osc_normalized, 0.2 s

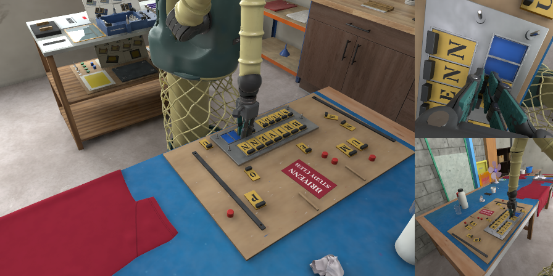R 511 -349 45, 0 -2 -100, -96 29 -1, 11. Base. Camera 1056 -1214 845, -50 58 -64, 76 65 0

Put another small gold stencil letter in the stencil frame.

[0.000, 0.000, 0.000, 0.000, 0.000, 0.000, 0.99, 0.000, 0.000, 0.000]
